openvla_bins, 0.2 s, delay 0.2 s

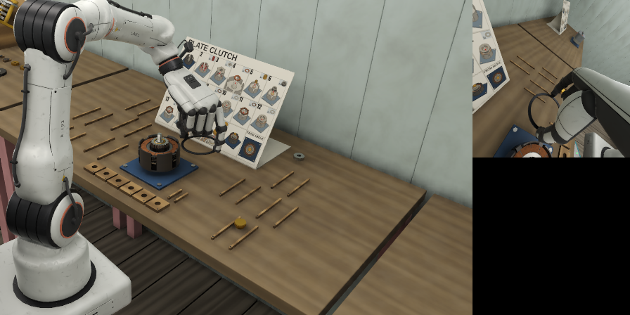R -96 -51 1378, -5 86 51, 81 34 -48, 63, tips 21 10 177, 22 124 178, 9 64 89, -14 61 79, -31 60 72. Base. Camera 802, 7 -86 -51

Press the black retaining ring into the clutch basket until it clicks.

96 113 135 128 131 129 89 128 128 128 128 128 128 128 128 128 128 128 128 128 128 128 128 128 128
